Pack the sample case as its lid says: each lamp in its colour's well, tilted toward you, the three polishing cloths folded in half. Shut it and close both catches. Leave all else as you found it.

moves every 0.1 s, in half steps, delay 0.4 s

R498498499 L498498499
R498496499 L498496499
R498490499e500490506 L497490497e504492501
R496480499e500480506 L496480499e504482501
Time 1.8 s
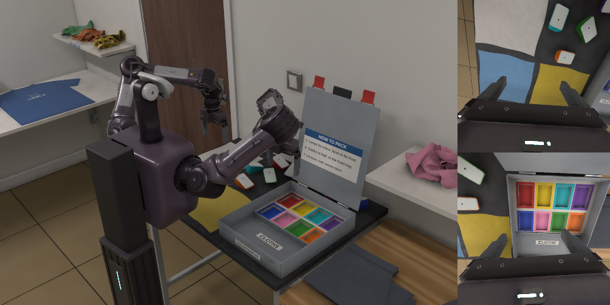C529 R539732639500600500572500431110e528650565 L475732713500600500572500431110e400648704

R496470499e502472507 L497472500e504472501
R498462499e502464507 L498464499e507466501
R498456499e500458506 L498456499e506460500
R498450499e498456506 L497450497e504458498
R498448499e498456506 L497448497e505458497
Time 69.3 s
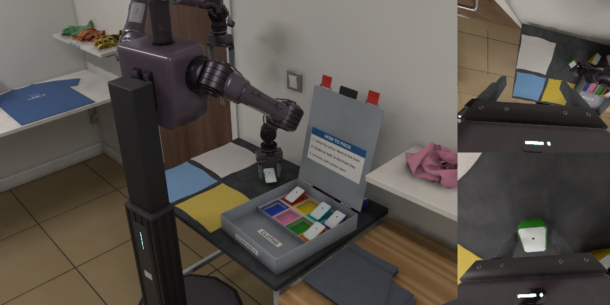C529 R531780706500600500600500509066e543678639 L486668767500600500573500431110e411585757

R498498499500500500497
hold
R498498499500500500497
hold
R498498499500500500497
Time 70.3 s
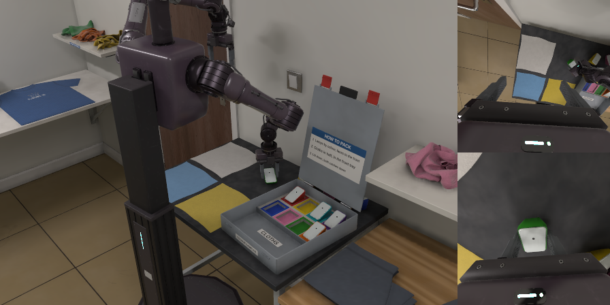C529 R531780706500600500600500509051e543678640 L486668767500600500573500431110e411585757

R498500499500500500497
R498500499500500500497
hold
R498500499500500500497
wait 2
R498482499
R498464499
R500442500
R498428496
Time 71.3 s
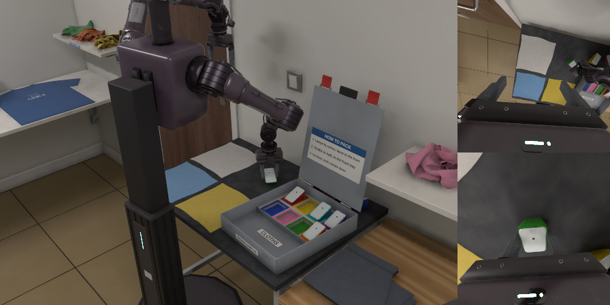C529 R531780706500600500600500509049e543678639 L486668767500600500573500431110e411585757

R500426479500506500500e523470480
R503434460500514500500e528462468
R505458433500520500500e527462447
R507482413500526500500
R507494403499530502500
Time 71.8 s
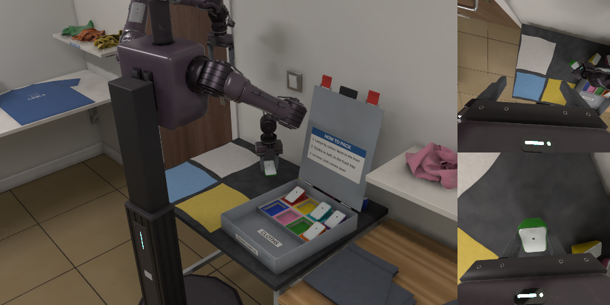C529 R531770706500600500600500509049e546674637 L486668767500600500573500431110e411585757

R507494403499530502500
R507494403500530500500
R508494406500530500500
R515496407500530500500
R523500409500532500500
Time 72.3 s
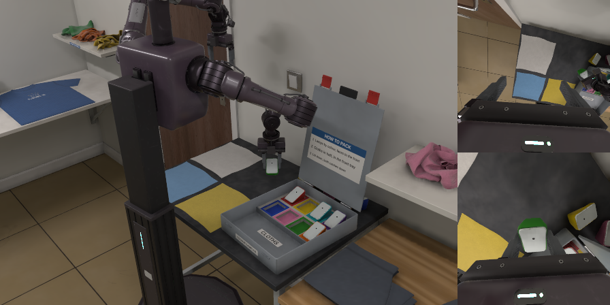C529 R533759687500600500599500487049e551666619 L486668767500600500573500431110e411585757

R528502410500532500500
R529500409500530500500
R529500409500530500500
R528500410500530500500
R528500410500530500500
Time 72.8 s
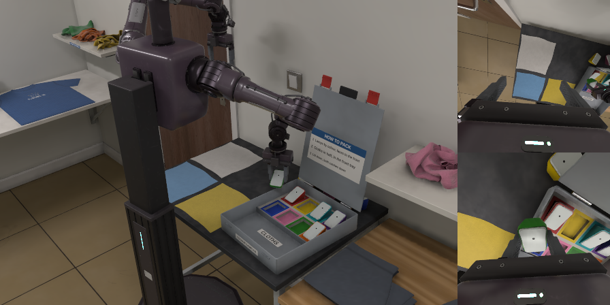C529 R537758661500600500591500459049e549656594 L486668767500600500573500431110e411585757

R528500410500530500500
R529502411500532500500
R528506416498530499500
R520526435498522499500
R511550460500514500500
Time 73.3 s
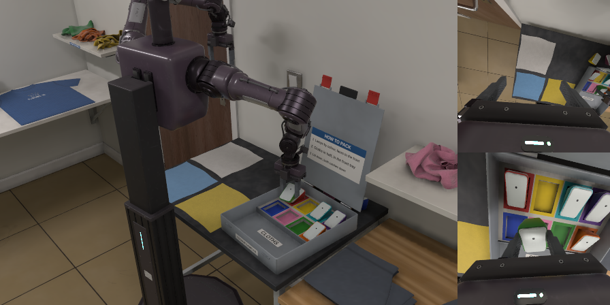C529 R546758635500600500575500434049e542641577 L486668766500600500573500431110e411585757

R504558483
R498554496
R497542500
R497528500
R497518500
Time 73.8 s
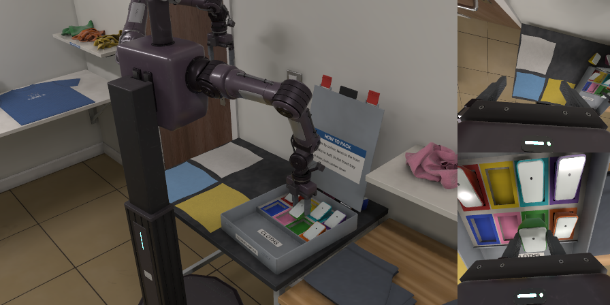C529 R553765616500600500557500418049e538635573 L486668766500600500573500431110e411585757

R497516500500500500510
R499510502500500500508
R502506501
hold
hold
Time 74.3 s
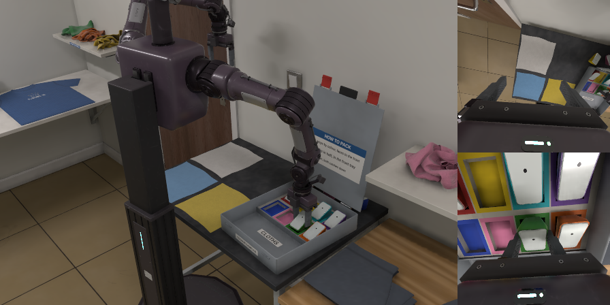C529 R553775615500600500557500418050e541642576 L486668767500600500573500431110e411585757

hold
hold
hold
hold
hold
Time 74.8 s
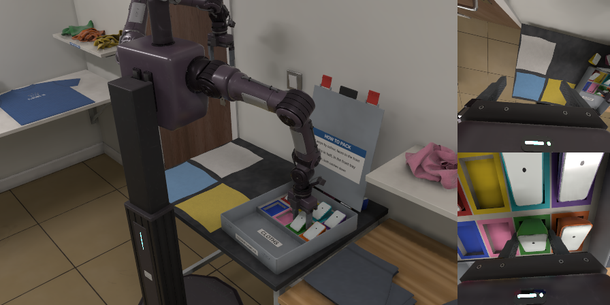C529 R553777615500600500557500418058e541643577 L486668767500600500573500431110e412585757

hold
hold
hold
R497482500 L504504493498504496500
R497464500 L516508485498510490495
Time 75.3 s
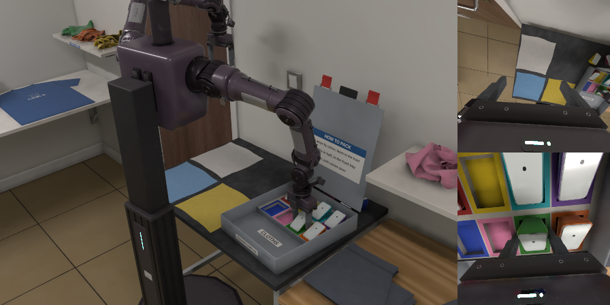C529 R553777615500600500557500418058e541643577 L486668767500600500573500431110e411585757

R497446500 L527512475497514485500
R498434496500500500503 L536514468496518480491
R506444468500502500500 L545516460494522476500e496534526
R517464441500504500504 L551518457494524473495e498540530
R523482422500506500500 L549520455494524473500e499536526
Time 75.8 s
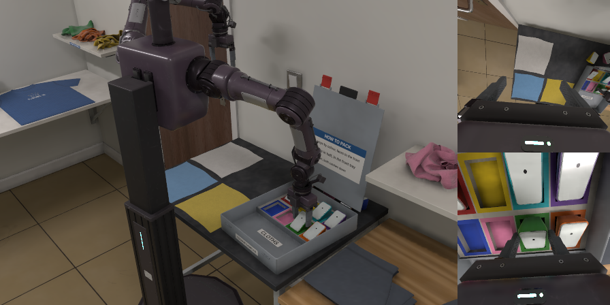C529 R553773615500600500557500418058e540640575 L488669765503600499570497429110e411586758

R527492414500506500505 L549518455495524472496e501530520
R525498413500506500500 L551518454495526472500e504530517
R524498412500506500500 L549518455494526473496e508530515
R524496412500504500500 L548518457494524473500e512530513
R525496413500504500504 L548518457492524472495e514532515
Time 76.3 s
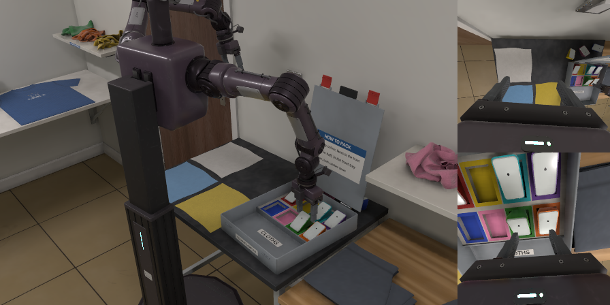C529 R557761604500600500554500416062e535627570 L501674754524597491551480417096e410594765

R525496413498506499500 L548518454492526472500e519534514
R525496413498506499500e498506496 L549516455494526473496e525534511
R525498413500506500500 L548516454494524473500e526536509
R525498416501506498504 L546518453494524473496e527538508
R520496425 L546516456494524473500e532538506
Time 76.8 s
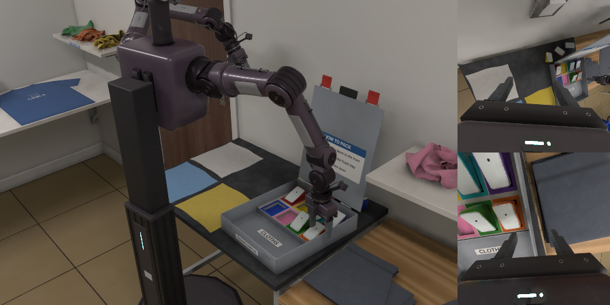C529 R565761579500600500550500414068e533623569 L516679741544587478523465409083e412602769

R516496439500504500500 L546516456494524473496e536540505
R511498457 L544516456495524472500e540542500
R508498470 L544518456494526473495e542544497
R502498483 L544516456494526473500e545546494
L543514453492524472496e549546489
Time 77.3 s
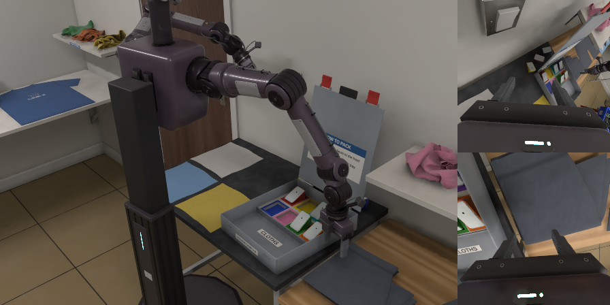C529 R572760556500600500546500411072e533625569 L531684729557573461491458410075e419612771

L543514453494524473500e549550487
L542516455494524473496e555550479
R497498500e502502501 L542516455494524473500e555552473
L542514455494524473495e553556469
L542514455494524473500e558556460
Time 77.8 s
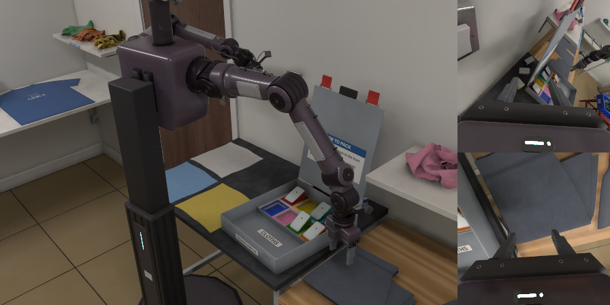C529 R575760549500600500545500411072e534627569 L545689716561554442459460418062e430624770

L541516453494524473497
L543516450494522476500
L544518446496518480500
L541516443498510487500
L536514446
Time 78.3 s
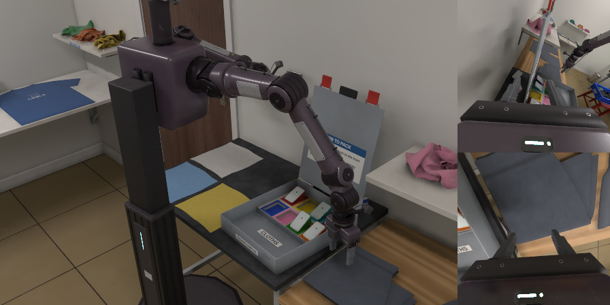C529 R574761549500600500545500411072e534627569 L558694703556536426432470434053e445638763

L529512454
L522510463
L515508473
L510504482
L502500491
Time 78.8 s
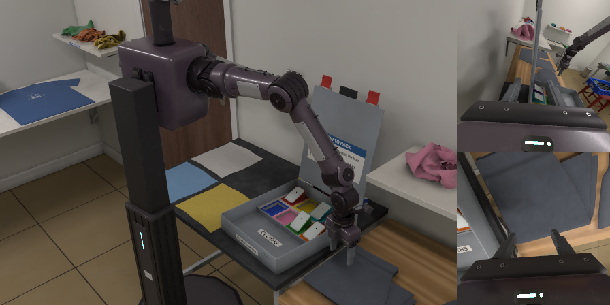C529 R575761549500600500545500411072e534627569 L570699688550525417419479445050e459651747

L495498496
L494498500
hold
hold
hold
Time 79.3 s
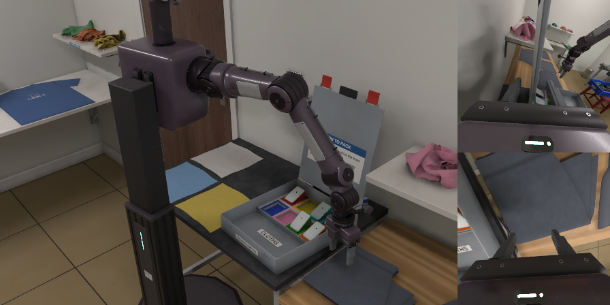C529 R575760549500600500545500410072e534627569 L575702681550525417419479445050e464654739

hold
L493496499
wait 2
L494498500
hold
L496498499500500500463
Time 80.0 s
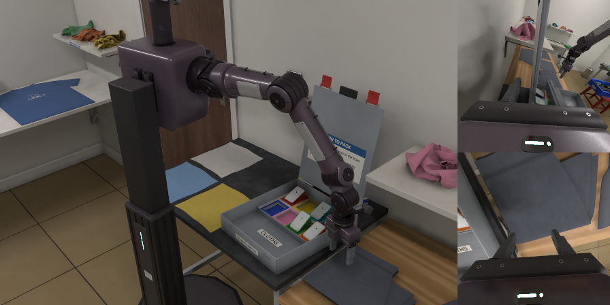C529 R575760549500600500545500410072e534627569 L575702681550525417419479445050e464654740

hold
hold
hold
hold
hold
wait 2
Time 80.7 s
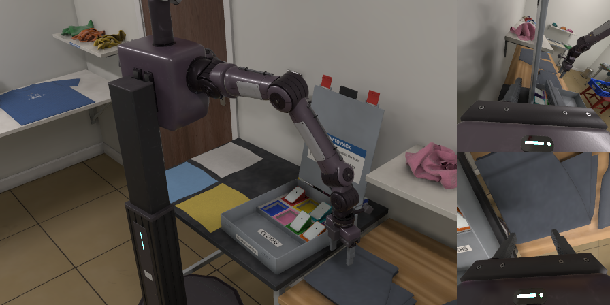C529 R575760549500600500545500410072e534627569 L575702681550525417420479445040e463654740

L491496498501500498500
L485494493504500495500
L478494489505500491500
L468492482508500488500
L459492475512500484500e488476526
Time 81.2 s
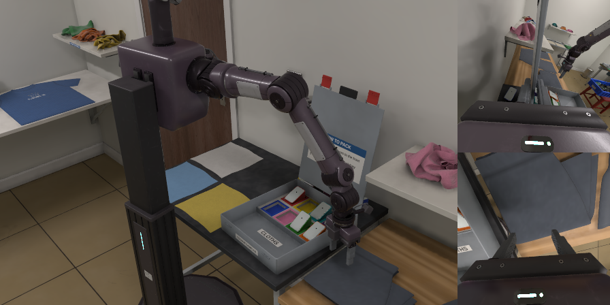C529 R575760549500600500545500410072e534627569 L575702681550525417420479445013e463654740

L450492470513500479500e488470526
L445494466514500478500e487474524
L444498464514500478500e487480521
L445500463514500478500e490484515
L446504464516500479500e490492512
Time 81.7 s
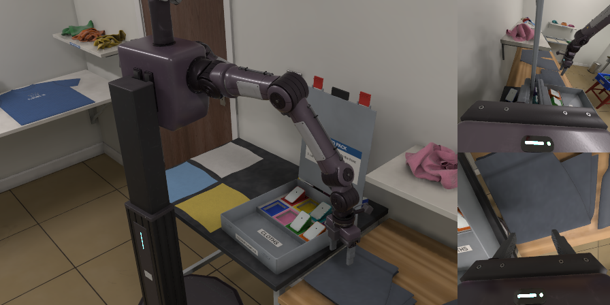C529 R575760549500600500545500410072e534627569 L568700676553526419418493443013e460649747

L447508467517500478500e493494508
L445512466515502476500e497500503
L448514465514502478500e500502500
L449516467514500478500e503506497
L449520467514500478500e493526502
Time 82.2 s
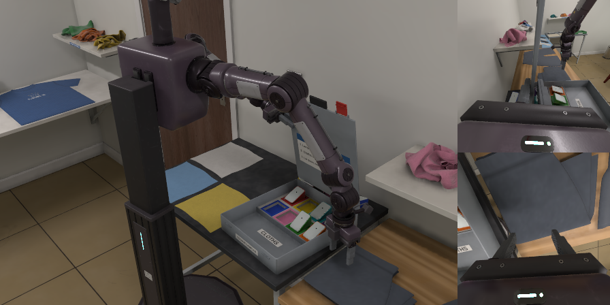C529 R575760549500600500545500411072e534627569 L553701666559526424419518444013e455643753

L449524467516500479500e492536501
L451526468517500478500e497532495
L452528469515500476500e495540493
L454532471514500478500e483560496
L455534472514500478500e474570496
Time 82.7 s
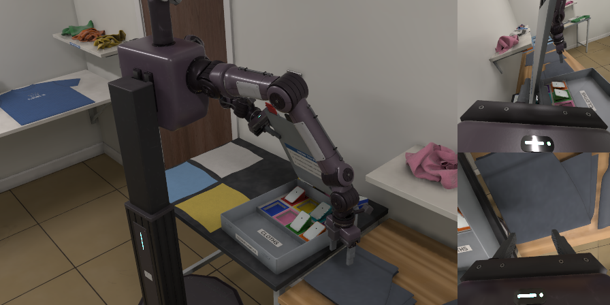C529 R575760549500600500545500411072e534627569 L539706657564523427426543449013e454645754

L457536473514500478500e471574491
L459540475515500476500e475566486
L460542476517500478500e475564481
L464544477516500479500e466568478
L466546478514500478500e459572475
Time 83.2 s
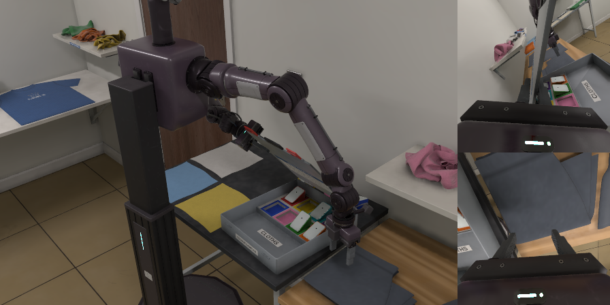C529 R574760549500600500545500410072e534627569 L527715648569520430437565457013e450659754

L467548480515500476500e460566470
L469550481515500476500e467556468
L470552482514500478500e465554464
L472554484516500479500e459554462
L475554486517500478500e456550459
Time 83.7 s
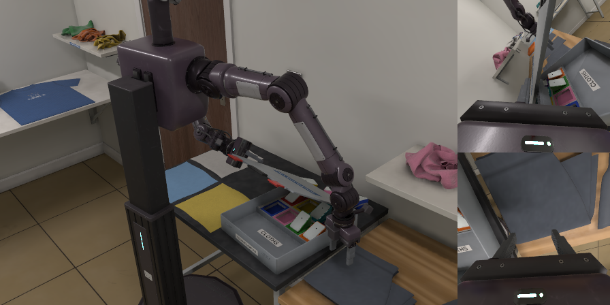C529 R574760549500600500545500410072e534627569 L518727642572515433452581466013e440678749

L478554489514500478500e466542457
L482552490513500479500e481532457
L485546493513500482500e492522461
L490538494510500485500
L491530495508500488500
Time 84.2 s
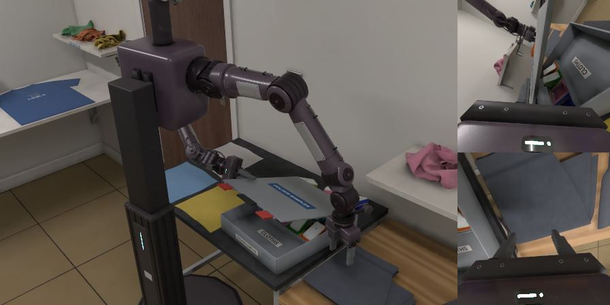C529 R575760549500600500545500411072e534627569 L511743637575509434473594481013e429694739

L493522496507500492500
L494512498504500495500
L496504499
hold
hold
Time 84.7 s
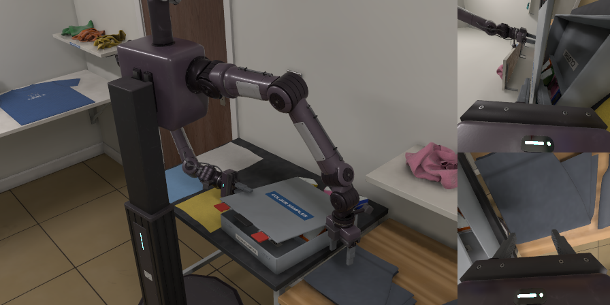C529 R575760549500600500545500411072e534627569 L508755635576504435487599491013e425700728

R497480500
R497464503
R496458523500502500500
R495462546
R495476570500502500500
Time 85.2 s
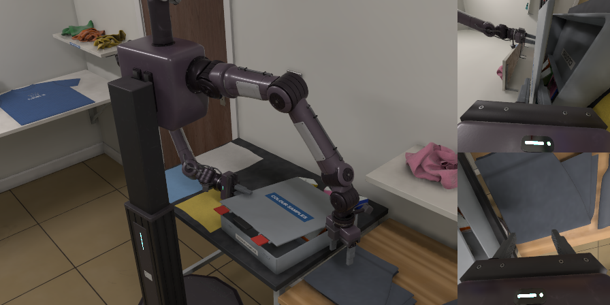C529 R575760549500600500545500411072e534627569 L508756635576504435488599492013e425701726

R495492591500502500500
R495500597500504500500
R495502597
R493502597500502500500
R494500595500502500500
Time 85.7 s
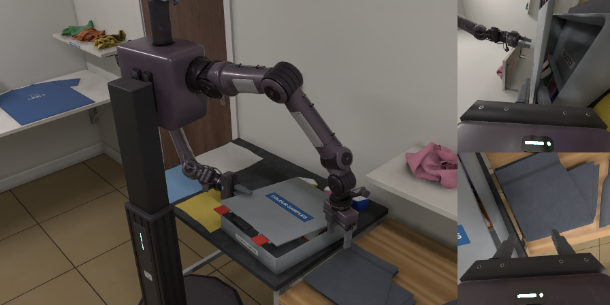C529 R574752561500600500543500410072e530619568 L508756635576504435488599492013e425701726

R495498597500502500500
R495500597500504500500
R494500595
R494500595500502500500
R494500595500502500500
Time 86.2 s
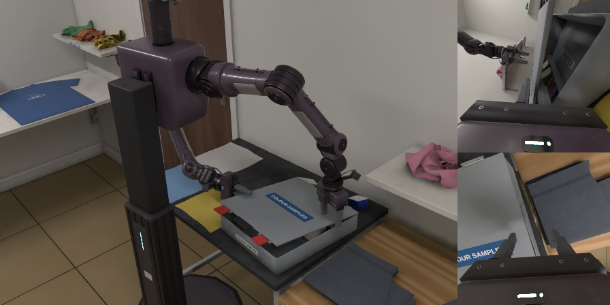C529 R573752588500600500541500409072e532621568 L508756635576504435488599492013e425701726

R494500598501504498500
R495498597
R494500595500502500500
R494502595500502500500
R494504595500504500500
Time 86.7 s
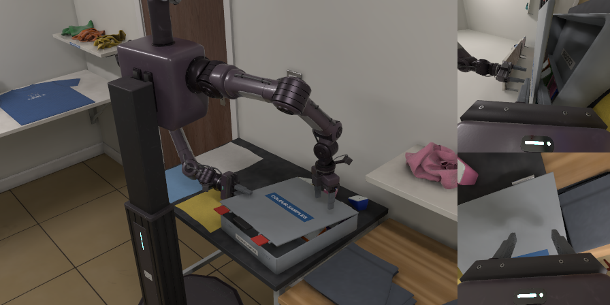C529 R572753615500600500538500408072e537631572 L508756635576504435488599492013e425701726

R492510594
R492512594500502500500
R491514596500504500500
R493514597e522544575
R492514594501502498500
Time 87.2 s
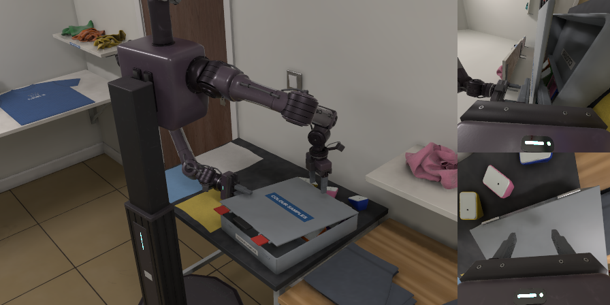C529 R571754642500600500535500406072e545645582 L508756635576504435488599492013e425701726

R492512594501504498500
R491514593500504500500
R492516591
R492540567500502500500
R495562543
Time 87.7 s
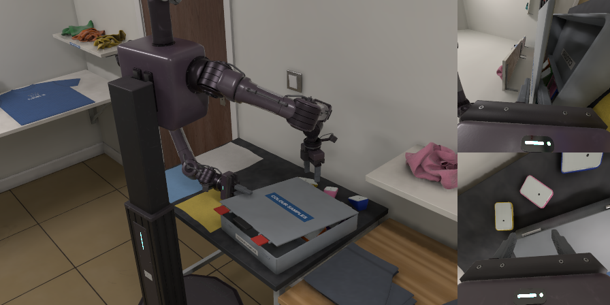C529 R570758666500600500533500406072e550659601 L508756635576504435488599492013e425701726

R496570517 L497498500
R497562503
R498548499
R497534500
R497516500
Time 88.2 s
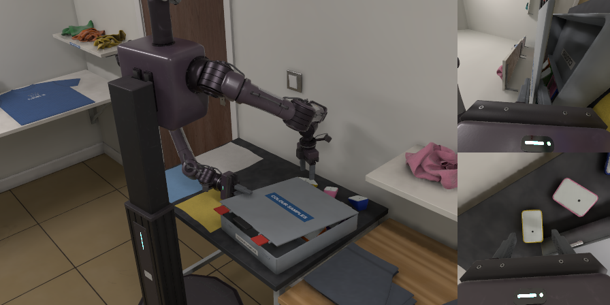C529 R569768687500600500531500405072e550669622 L508756635576504435488599492013e425701726

hold
hold
R497498497498500499497
hold
R497496500
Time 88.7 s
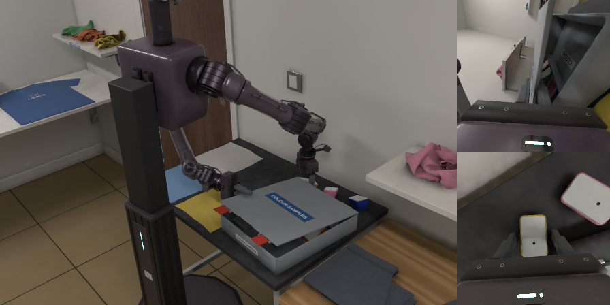C529 R569780688500600500531500405072e547674626 L508756635576504435488599492013e425701726

hold
R497498500500500500497
hold
R497498500500500500497
hold
R497496500501500498497
